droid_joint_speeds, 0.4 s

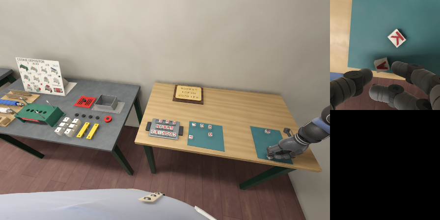R joints 109 60 -140 114 -56 -5 -146, 610 -468 56, 0 -1 -100, 24 -97 1, 12, tips 0 -30 177, 15 19 178, -15 -11 160. Torso joints 867. Base. Camera 128 18 798, 60 22 -77, 34 -94 -1

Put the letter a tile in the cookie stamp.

[-0.24, 0.05, 0.22, -0.05, -0.05, -0.09, -0.06, 0.92, 0.000, 0.000, 0.000, 0.000, 0.000, 0.000, 0.000, 0.000, 0.000, 0.000, 0.000, 0.000, 0.000]
